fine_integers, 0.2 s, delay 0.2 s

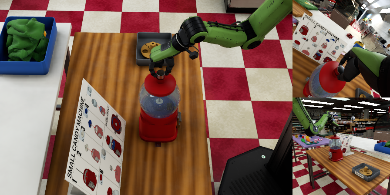R 516 -280 324, 0 0 -100, 89 -46 0, 13, tips 9 26 125, 20 65 125, 7 44 70, -10 41 62. Base. Camera 991 616 1406, -27 -58 -77, -91 41 1
51649,-27981,32435,-26812,-16341,-64,1346,863,2635,12494,2040,6534,12550,659,4429,7036,-1009,4130,6219,0,0,0

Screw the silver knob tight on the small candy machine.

51597,-27963,32462,-26808,-16327,-48,1575,1531,2385,12394,1519,6936,12526,657,4427,7044,-1007,4129,6229,1,-1,2
